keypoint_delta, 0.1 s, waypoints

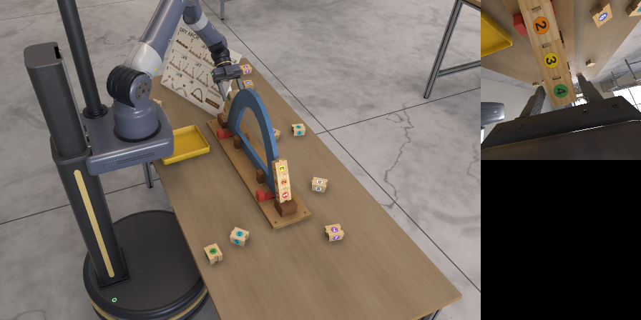R -20 954 1449, 30 65 -70, 92 0 40, 66. Base. Camera 1170, 0 67 74, 100 -1 0

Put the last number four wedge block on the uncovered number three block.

R494490504502500501502500503 B500500500
